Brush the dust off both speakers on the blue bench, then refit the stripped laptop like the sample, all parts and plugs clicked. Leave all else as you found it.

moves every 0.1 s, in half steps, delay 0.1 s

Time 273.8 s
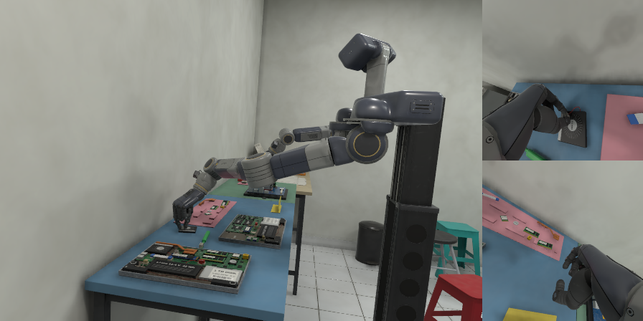C506 R527567642500600500407500537014t517527606i518567608m506544574r490540566l478539559e629503643 L453599540500600500585499553000t515463625i516442626m507456567r490459559l479459554e516536487

Lt500501500i500501500
Lt500502500i500499500
Lt500503500i500497500
Lt500503500i499496500
Lt500504499i499495499m500500502r500500502l500500501
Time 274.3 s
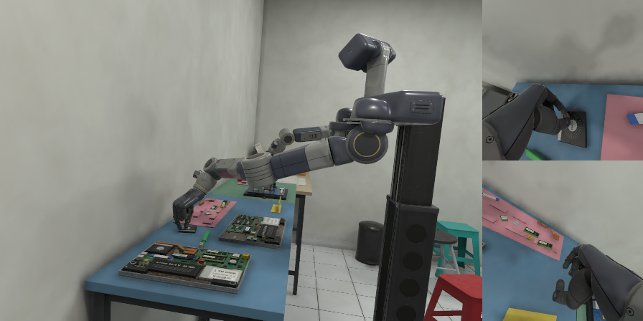C506 R527567642500600500407500537014t517527606i518567608m506544574r490540566l478539559e629503643 L453599540500600500585499553003t515466625i516441626m507456567r490459559l479459554e516536487

Lt501502499i500498499m500501503r500500503l500500502
Lm500502504r500500504l500500503
Lm500501504r500499503
Li500501500r500500502l500500502
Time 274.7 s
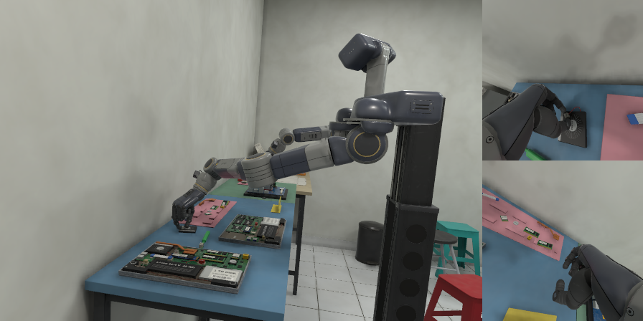C506 R527567642500600500407500537014t517527606i518567608m506544574r490540566l478539559e629503643 L453599540500600500585499553006t515468624i516438625m507457570r490459562l478459556e516536487

L503490496t500499500r500500502
L503472496m500499502l500500501
L501462497r500500502
L502462499r500501501l500501501
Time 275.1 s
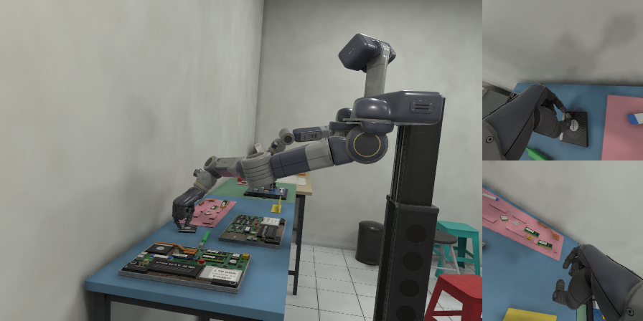C506 R527567642500600500407500537014t517527606i518567608m506544574r490540566l478539559e629503643 L453596540500600500585499553005t515468624i516439625m507457573r490459565l478459558e516536486

L504470498
L502482499l501501502
Ll501501501
hold
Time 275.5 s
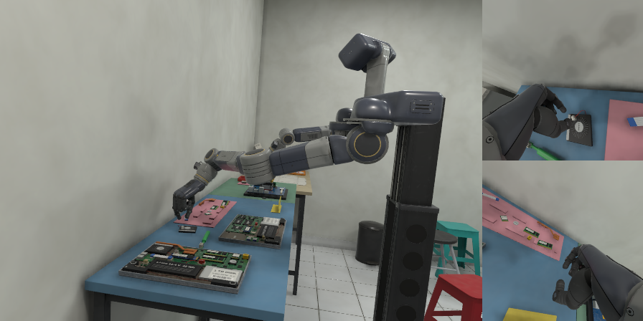C506 R527567642500600500407500537014t517527606i518567608m506544574r490540566l478539559e629503643 L453590540500600500585499553005t515468624i516439625m507457574r490460566l479461559e515533485

hold
L503498496t500501501i500497501m499500501
Lt499511502i500487503m499499512
Lt499526502i502473502m498488533
Lt500537499i505464499m498459547
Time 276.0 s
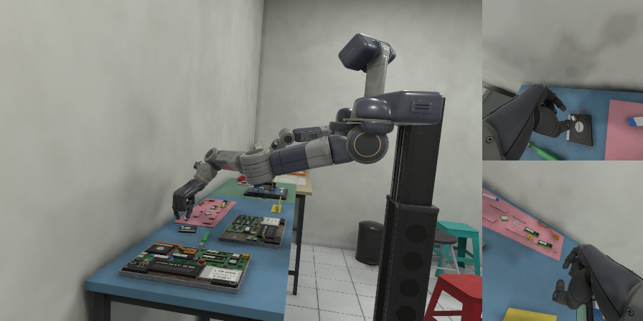C506 R527567642500600500407500537014t517527606i518567608m506544574r490540566l478539559e629503643 L453590540500600500585499553015t515473626i516430628m506457582r490460566l479461559e515533485

Lt501534497i506469496m500446538
Li506482496m502454517
Lm502472502
Lt500503499
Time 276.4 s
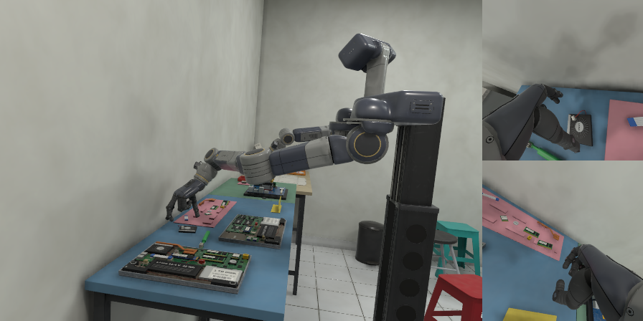C506 R527567642500600500407500537014t517527606i518567608m506544574r490540566l478539559e629503643 L453590540500600500585499553096t515511624i522397625m506402626r490460566l479461559e515533485

hold
L504500498500504500500t500491501i501503500m500505500
L504500498500524500500t500484501i501510500m500512500
L504498498501546502500t500485501m500512500e491504446
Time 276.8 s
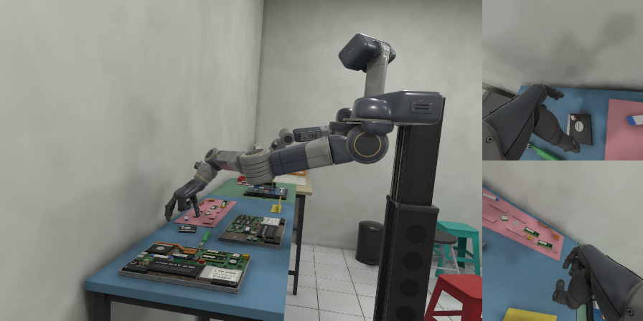C506 R527567642500600500407500537014t517527606i518567608m506544574r490540566l478539559e629503643 L453590541501600500589499546087t516504624i524403627m506400626r490460566l479461559e514534483

L506498499501560502500t499488500m500511500
L507498501500566500500i500507499m500512500
L507498501500568500500t500497500i500499500m500502500
L507498501501570502500t500493500i500502500m500501500r500499499l500500499e501504439
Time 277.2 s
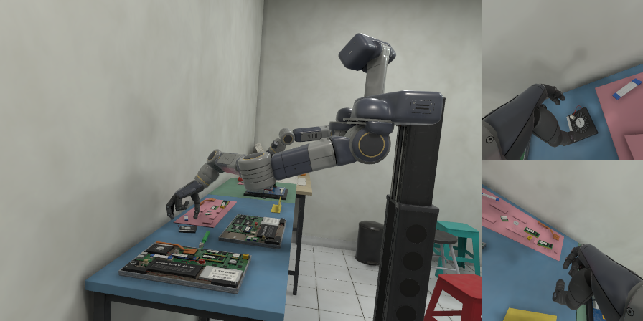C506 R527567642500600500407500537014t517527606i518567608m506544574r490540566l478539559e629503643 L454590541500600500600500506065t515492624i524411625m506413626r490460566l479461559e514535472

L507500501501570502500t500497500i500504500m500504500r500500501l500499500
R502498499 L507498501500570500500i500504500m500505500r500500501l500500501
L507498501500570500500i500504500m500504500l500500501e505502466
L507498501501570502500t500498500i499500500
